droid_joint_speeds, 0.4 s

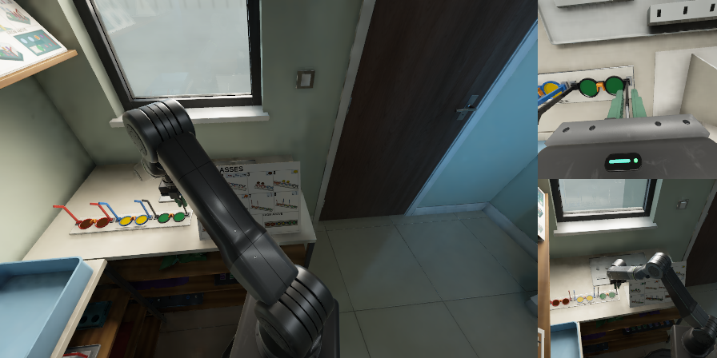R joints -60 61 65 0 54 42, 422 502 92, 0 0 -100, 31 -95 0, 13. Torso joints 493. Base. Head 12 42. Camera -87 21 781, 72 16 -67, 21 -98 0

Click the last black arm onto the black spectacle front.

[0.00, -0.14, -0.01, 0.00, 0.15, 0.00, 0.88, 0.000, 0.000, 0.000, 0.000, 0.00, 0.00]
